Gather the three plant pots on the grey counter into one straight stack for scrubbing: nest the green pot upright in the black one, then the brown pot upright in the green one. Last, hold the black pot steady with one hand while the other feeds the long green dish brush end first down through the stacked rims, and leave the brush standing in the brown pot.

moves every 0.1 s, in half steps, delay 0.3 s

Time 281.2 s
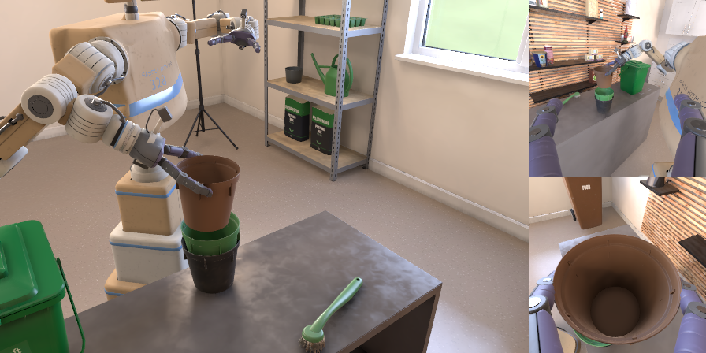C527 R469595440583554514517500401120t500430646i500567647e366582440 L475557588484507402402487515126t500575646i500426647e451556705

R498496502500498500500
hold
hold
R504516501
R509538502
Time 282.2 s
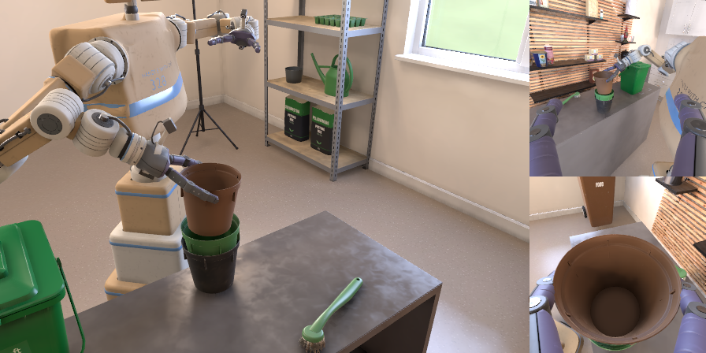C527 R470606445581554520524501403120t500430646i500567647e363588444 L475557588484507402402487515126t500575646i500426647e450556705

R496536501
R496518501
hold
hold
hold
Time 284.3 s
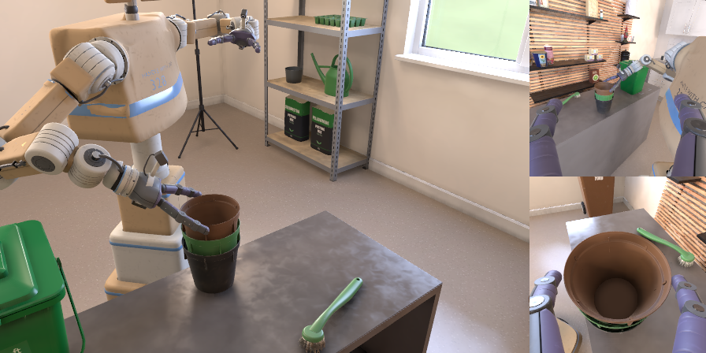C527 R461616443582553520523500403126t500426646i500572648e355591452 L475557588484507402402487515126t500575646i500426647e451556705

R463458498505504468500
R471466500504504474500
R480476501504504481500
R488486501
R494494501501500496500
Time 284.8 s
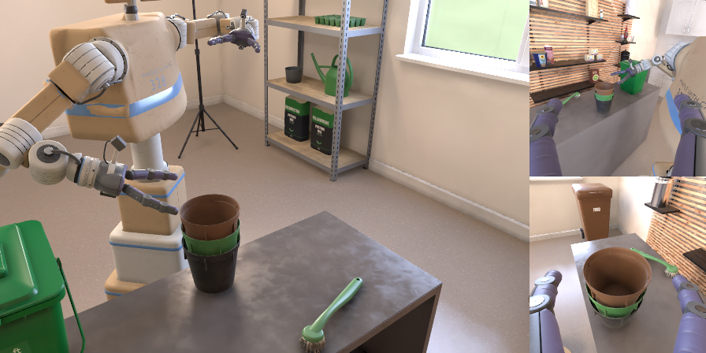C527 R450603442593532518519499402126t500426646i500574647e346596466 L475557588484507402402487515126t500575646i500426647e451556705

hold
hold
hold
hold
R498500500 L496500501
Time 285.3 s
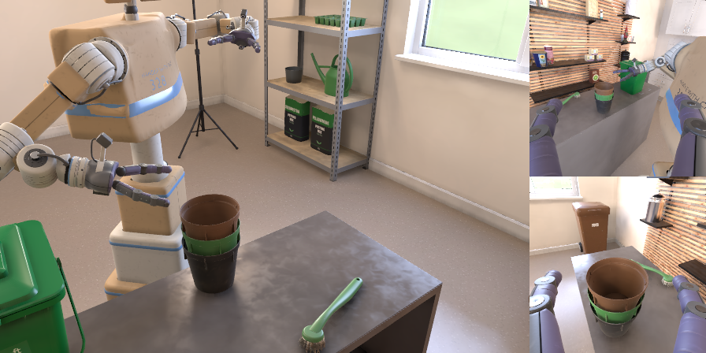C527 R448601442595526517518500402126t500426646i500574647e346598468 L475557588484507402402487515126t500575646i500426647e451556705

R498508500e502510500 L498508500e500514500
R498518500e502522500 L498520500e500526500
R498530502e500534500 L498530502e500538500
R500540502e500542500 L498540502e500546500
R498550500e500546502 L498550500e500552500
R498552500e501548504 L498552500e502552500
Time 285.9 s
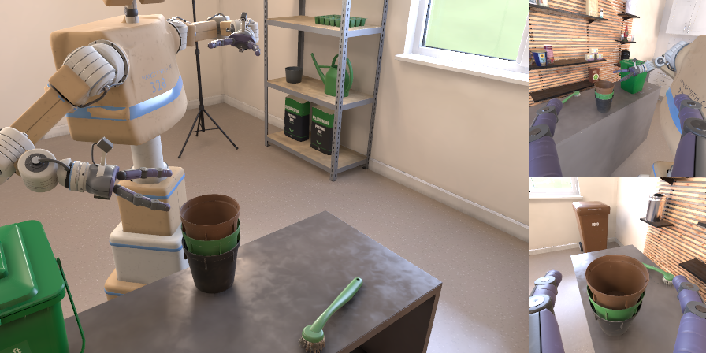C527 R448605442595526517518500402126t500426646i500574647e346602468 L475562588484507402402487515126t500575646i500426647e451561705

R498548500e500546502 L498548500e500552500
R498546500e502546502 L498546500e500552500
R498546500e502546500 L496546501e502556500
R498548500e502548502 L496548501e500556500
R498546500e500546502 L498548502e502556500
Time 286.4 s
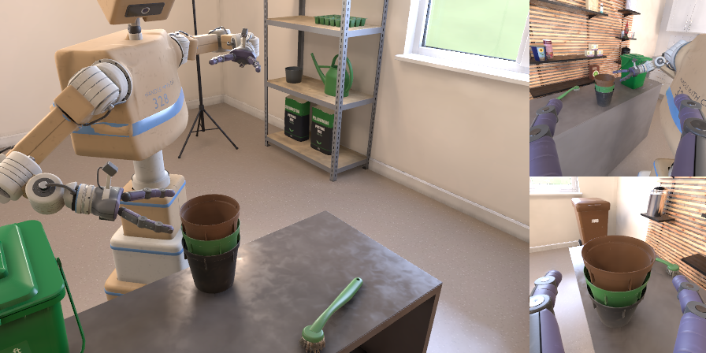C527 R448619442595526517518500402126t500426646i500574647e346614469 L475575588484507402402487515126t500575646i500426647e451574705

R498542500e500546502 L498544502e502554500
R498544502e502546502 L498546500e502554500
R498546502e502546502 L498546500e502556500
R498546500e500546502 L498546500e502556500
R498544500e500544502 L496544501e502556500
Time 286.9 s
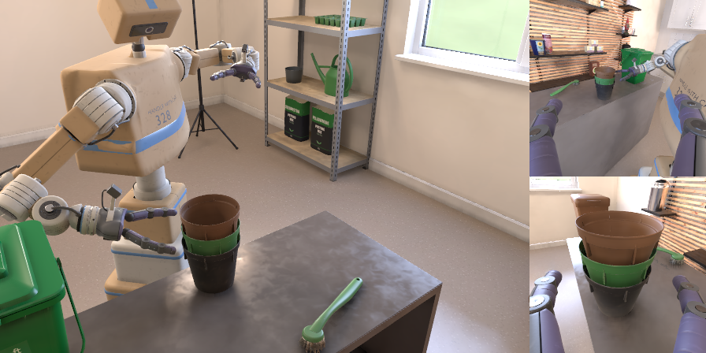C527 R448631441595526517518500402126t500426646i500574647e346626469 L475587588484507402402487515126t500575646i500426647e451588705

R498544500e502546502 L496546501e502556500
R498544500e502546502 L498544500e502556500
R498542500e502544502 L498542500e502554500
R498538500e500540502 L498538500e502552500
R496532501e500538500 L496532501e502550500
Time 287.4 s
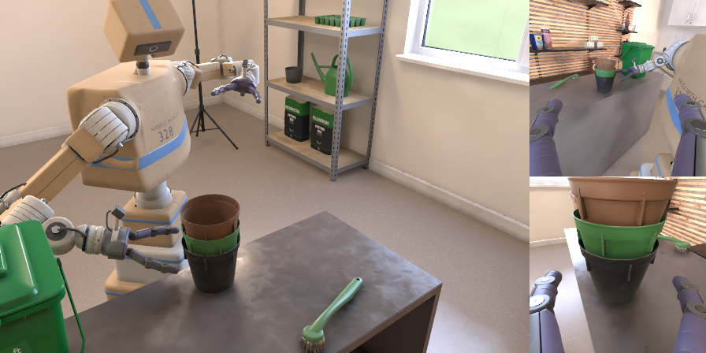C527 R448644442595526517518500402126t500426646i500574647e346638470 L475600588484507402402487515126t500575646i500426647e452603705

R496520501e500530498 L497520503e504542499
R498510500 L496510501e502524500
L498502500e503512497
L498498500
R498498502
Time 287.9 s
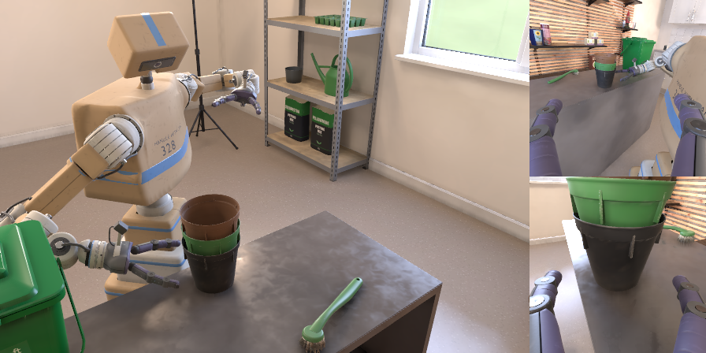C527 R448651441595526517518500402126t500426646i500574647e346646470 L475607588484507402402487515126t500575646i500426647e452614704

hold
hold
R515502503
R541508507
R560512511
R569512513
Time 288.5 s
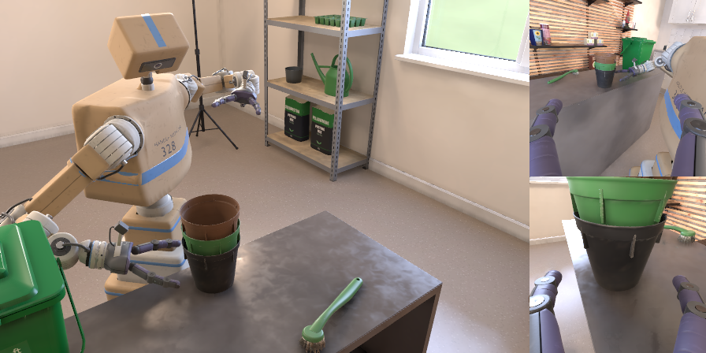C527 R448651442595526517518500402126t500426646i500574647e347647469 L475607588484507402402487515126t500575646i500426647e453614704

R562508512
R552504511
R532500507
R513498503
hold
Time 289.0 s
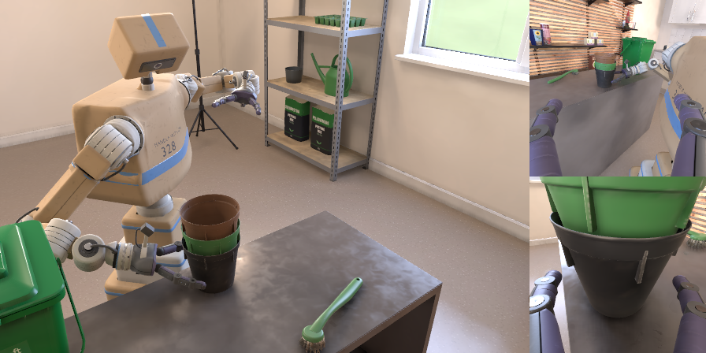C527 R464654445595526518518500402126t500426646i500574647e356652463 L475607588484507402402487515126t500575646i500426647e453614704

hold
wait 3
R498500500
hold
hold
Rt500502500i500497500
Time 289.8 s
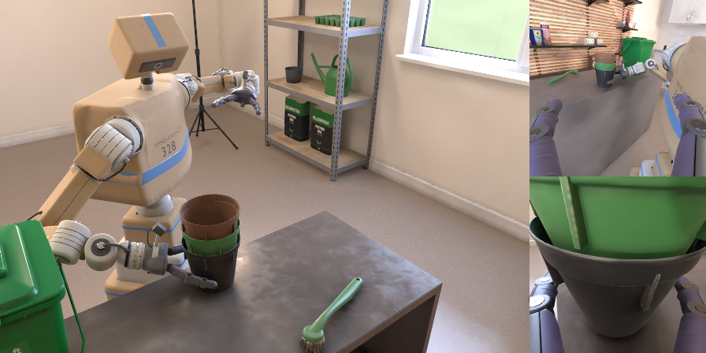C527 R467654445595526517518500402126t500426646i500574647e358652462 L475607588484507402402487515126t500575646i500426647e452614704

Rt500505500i500495500
Ri500495500
Rt500504500i500495500
Rt500503500i500495500
Rt500503500i500496500
Rt500503500i500496500
Rt500503500i500496500
Rt500503500i500496500
Rt500503500i500496500
Rt500500501
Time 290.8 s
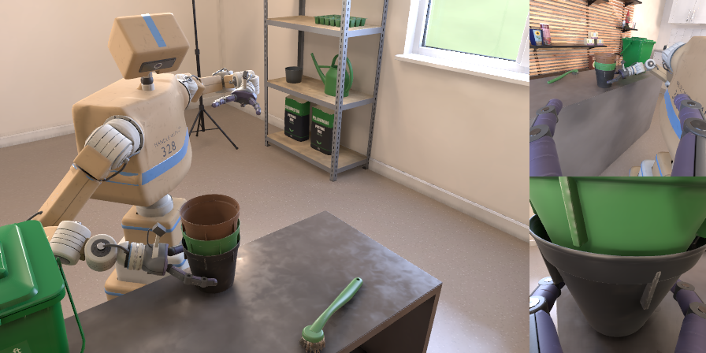C527 R467655445595526517518500402109t500436646i500562647e358652463 L475607588484507402402487515126t500575646i500426647e452614704

Rt500503501i500492501
Rt500507501i500487502
R510496510500498500500i500487502
R530494522500496498500t500510501i500485501
R547494534500496498500
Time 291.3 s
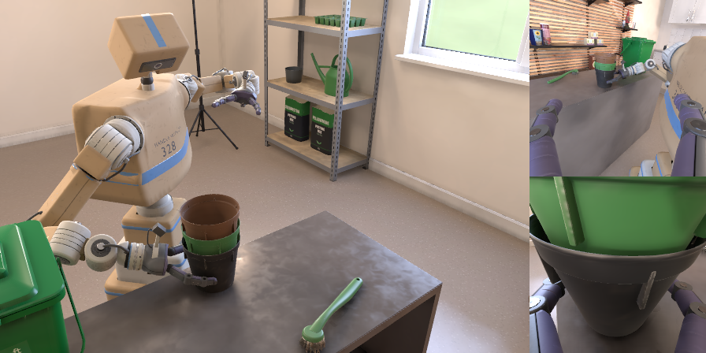C527 R467655445595526517518500402103t500438647i500558647e358652462 L475607588484507402402487515126t500575646i500426647e452614704

R557494542500496500500t500510501
R557494544500494500500
R557496544
R558494546500494498500
R558494546
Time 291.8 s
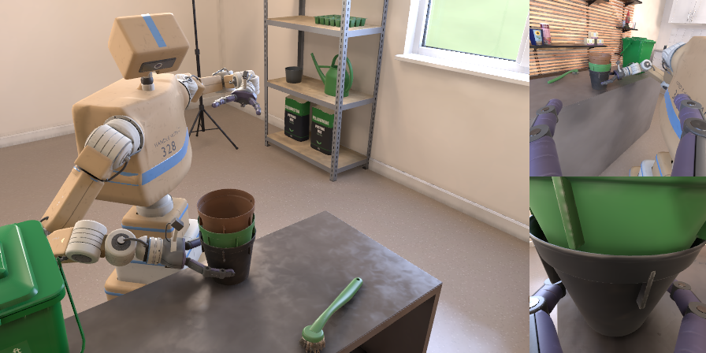C527 R479654453594526521522500402102t500439647i500558647e366655459 L475607588484507402402487515126t500575646i500426647e452614704

R557494544500496500500
R560494546500494500500
R559494544500494500500
R559496544500494498500
R557494544500496498500
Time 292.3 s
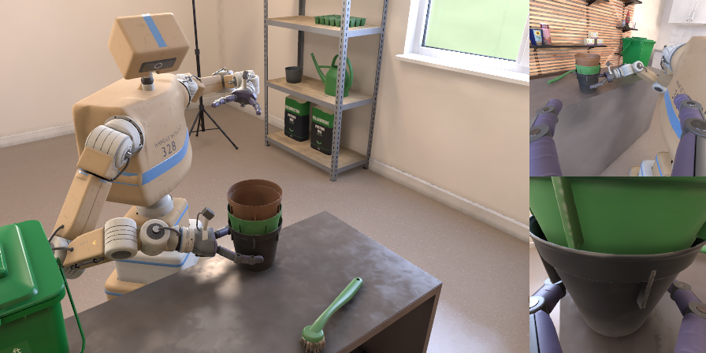C527 R494654465593526525526500403102t500439647i500558647e380659455 L475607588484507402402487515126t500575646i500426647e452614704

R558494546500496500500
R560494546500494500500
R560494546500494500500
R557496544500494500500
R555494545
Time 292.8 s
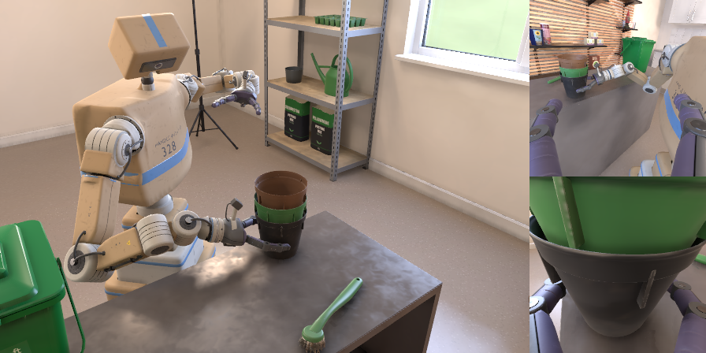C527 R510654477592526529530500405102t500439647i500558647e397662454 L475607588484507402402487515126t500575646i500426647e452614704

R553494541502496498500
R547494536502496498500
R530496522500496500500
R510496510
hold
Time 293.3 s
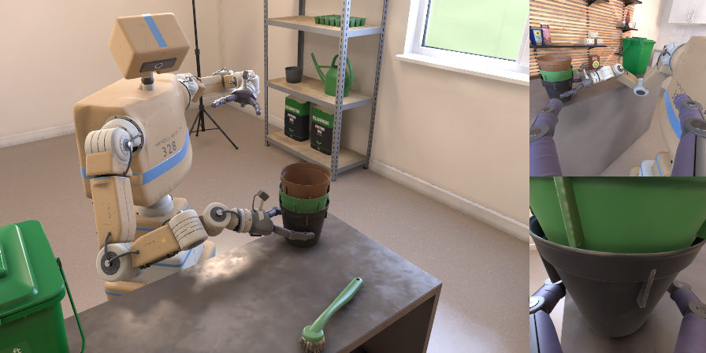C527 R524654488591525533534500406102t500439647i500558647e413663459 L475607588484507402402487515126t500575646i500426647e452614704

hold
Rt500506501i500491501
Rt500501500i500498500
Rt500498500i500502500
Rt500497500i500503500
R498496500t500494500i500507500
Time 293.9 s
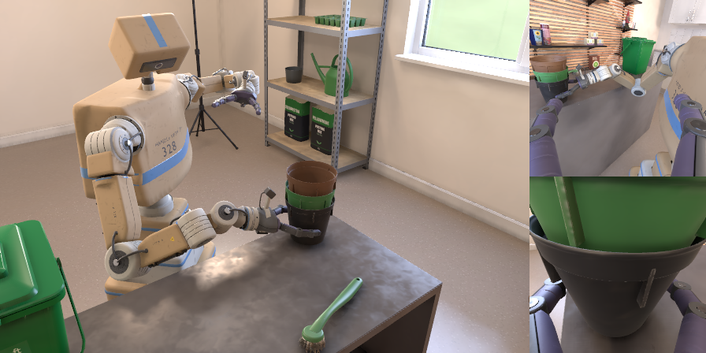C527 R526654489590526534535500406103t500439647i500558647e415663460 L475607588484507402402487515126t500575646i500426647e452614704

Rt500490500i500512500
Rt500493500
hold
hold
hold
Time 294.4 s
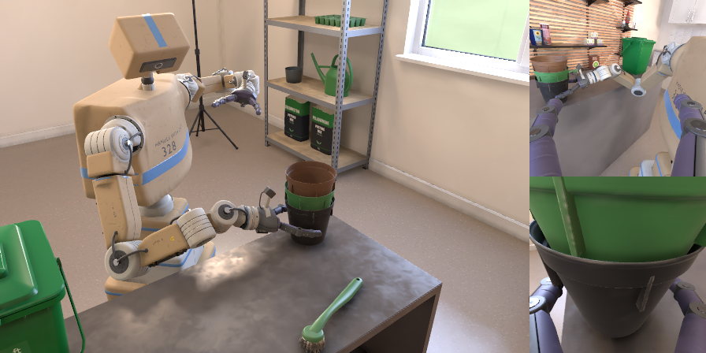C527 R526654489590526534535500406119t500431647i500567647e415663460 L475607588484507402402487515126t500575646i500426647e452614704

R491498498
R469494489
R444488480
R424486474
R420486471502500498500
R428486473
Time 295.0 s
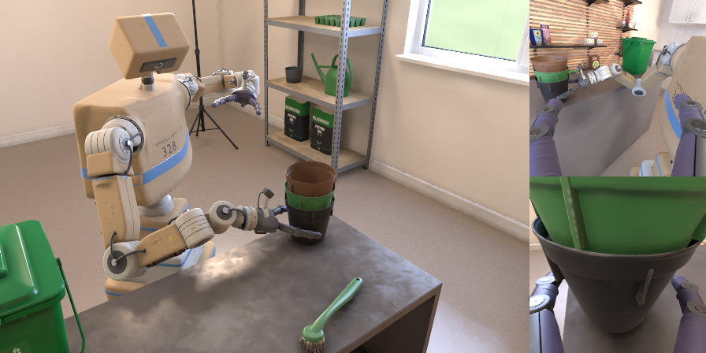C527 R522653488590526534535500406126t500427647i500572647e410663457 L475607588484507402402487515126t500575646i500426647e452614704

R444488480
R471492490
R489496496
R498498500
hold
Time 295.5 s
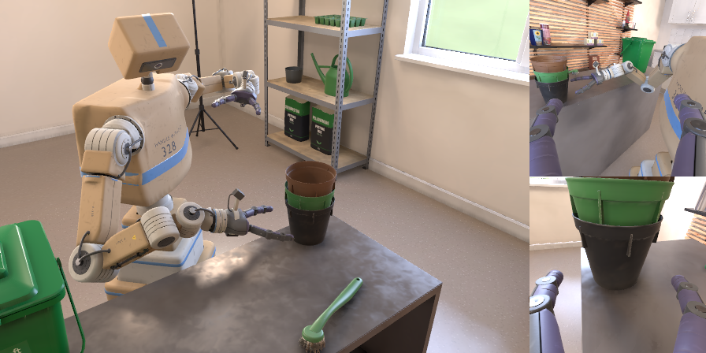C527 R505650482591525534535500406126t500427647i500572647e394660453 L475607588484507402402487515126t500575646i500426647e452614704

R502498498496500501500t500507500i500492500
R508496488489498505500t500511500i500489500
R517496478479498509500t500510499i500490499
R525492466469496509500t500508499i500490499
R529490456463494510500t500506500i500489500
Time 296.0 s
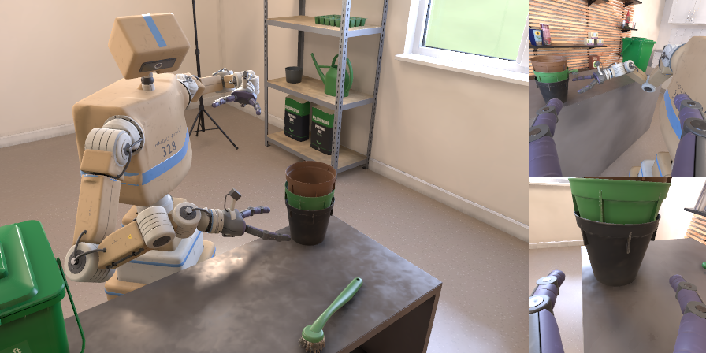C527 R506651481590527533535497407114t500434647i500565647e396659451 L475607588484507402402487515126t500575646i500426647e452614704

R530490452461494511500t500506500i500488500
R528490453461496511500t500506500i500488500
R529490455461494511500t500507500i500488500
R529488455461494511500t500507500i500488500
R529488455461494511500t500508500i500488500
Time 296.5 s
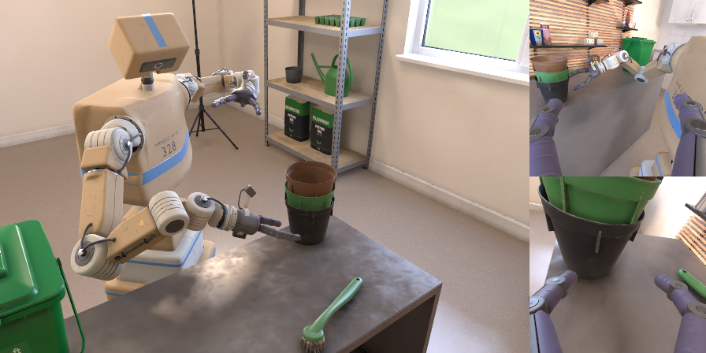C527 R514650470586544526541472413085t500446646i500548647e408645440 L475607588484507402402487515126t500575646i500426647e452614704

R529488455460496513500t500508500i500488500e557446489
R529490456460496515500t500508500i500488500e553438490
R527488455460498515500t500508500i500495500e552434492
R523486456463498517500t500511500i500495500e551436499
R522484460463500519500t500512500i500496500e557440507
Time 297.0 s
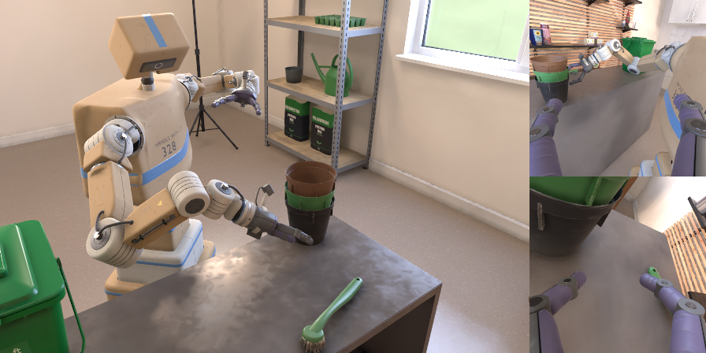C527 R522648458579560512549449429056t500458646i500530647e421631436 L475607588484507402402487515126t500575646i500426647e452614704

R520482463466502520500t500512500e558436513
R516482463466506522500t500503499i500493499e560436519
R512480464467508524500t500501500i500499500e562428527
R511480467467508526500t500502500e559416532
R511480467469508526500e553410535 Le503504497
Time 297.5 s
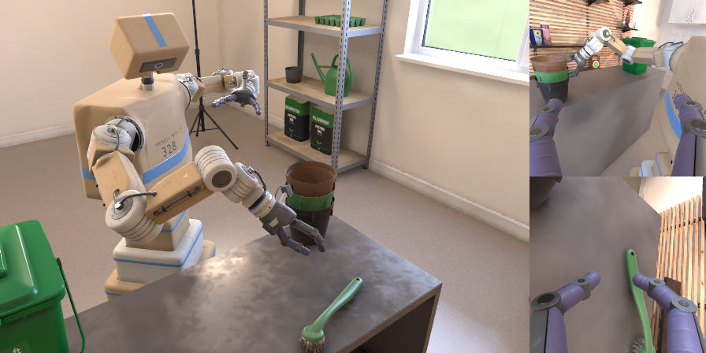C527 R527646446568573491558438447033t500473646i500524647e434614438 L475607588484507402402487515126t500575646i500426647e452614704

R510482465469508526500e549416544
R510480465469508526500e558430557
R510482463467508526500e560442566
R510484465467508526500e561454576
R509484469470508523500e562464582
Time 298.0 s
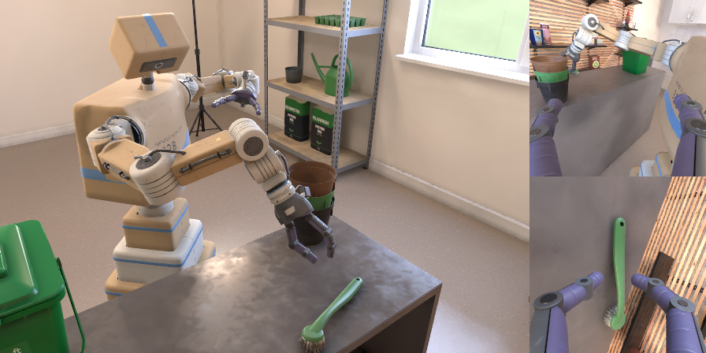C527 R531642436549580465569440460031t500475646i500524647e447594447 L475607588484507402402487515126t500575646i500426647e452614704

R507486476474506520500e553480578
R505490485483504514500e539494563
R503496493491502506500
hold
R496502501498500500500
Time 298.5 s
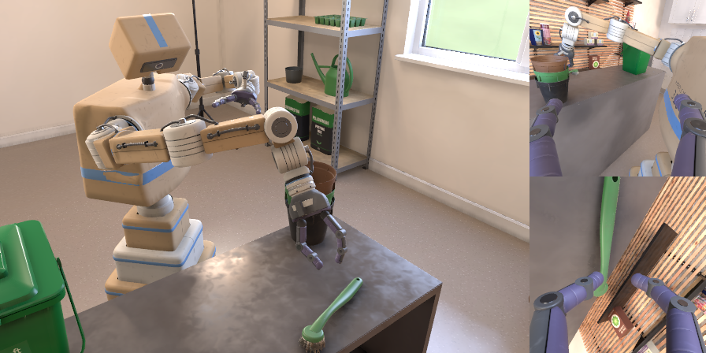C527 R533638428532577444578446470031t500475646i500524647e459586465 L475607588484507402402487515126t500575646i500426647e452614704

hold
hold
hold
hold
R494498499
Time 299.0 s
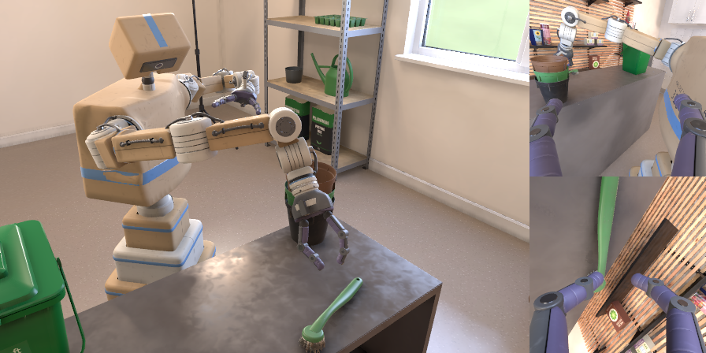C527 R533638428531576443579446470031t500475646i500524647e460586466 L475607588484507402402487515126t500575646i500426647e452614704

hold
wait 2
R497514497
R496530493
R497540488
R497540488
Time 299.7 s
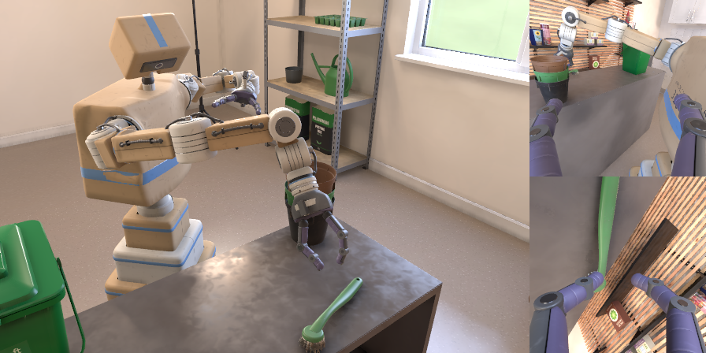C527 R533638427531576443579446470031t500475646i500524647e459587466 L475607588484507402402487515126t500575646i500426647e452614704

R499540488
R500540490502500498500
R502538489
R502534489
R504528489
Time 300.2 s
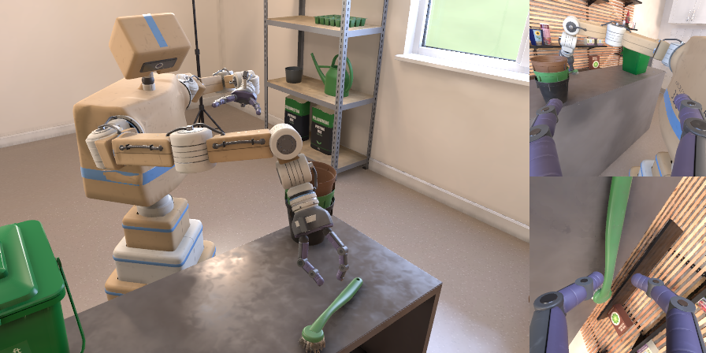C527 R534649425531576443579446470031t500475646i500524647e459593463 L475607588484507402402487515126t500575646i500426647e452614704

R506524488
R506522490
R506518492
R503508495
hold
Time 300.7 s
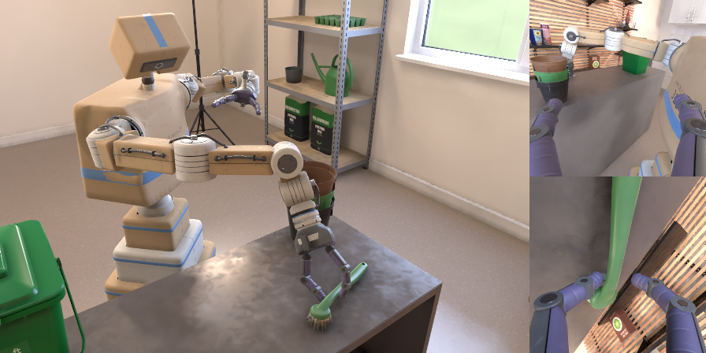C527 R535658422531576443578446470031t500475646i500524647e461598464 L475607588484507402402487515126t500575646i500426647e452614704

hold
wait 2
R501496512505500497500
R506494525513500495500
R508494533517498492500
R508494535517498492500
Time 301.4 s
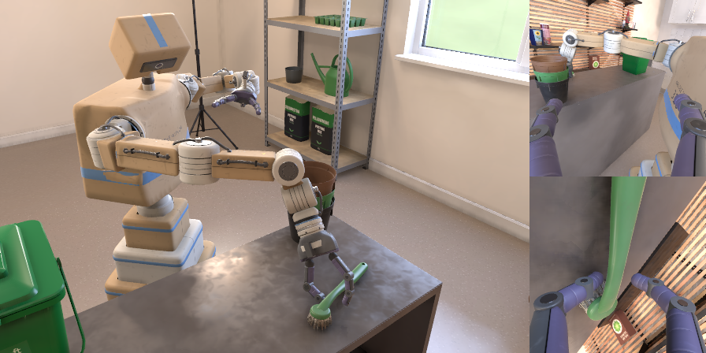C527 R537660421531576443578445470031t500475646i500524647e462599466 L475607588484507402402487515126t500575646i500426647e452614704

R508494535517498492500
R508496535515498493500
R506496534513496493500
R505498532513498493500
R508500527509498496500
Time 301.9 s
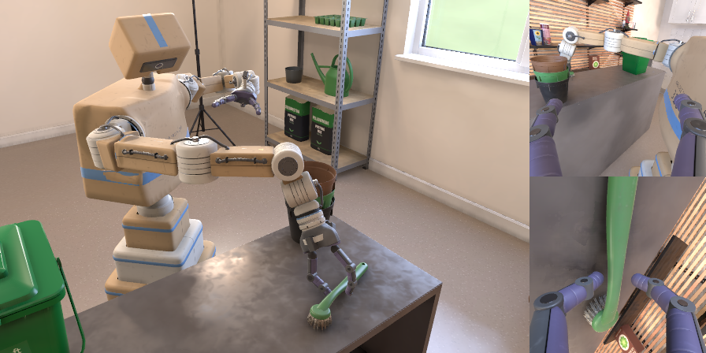C527 R540659429536581454575445464031t500475646i500524647e461598465 L475607588484507402402487515126t500575646i500426647e452614704

R509504521
R505502513502500500500
hold
R496498501
hold
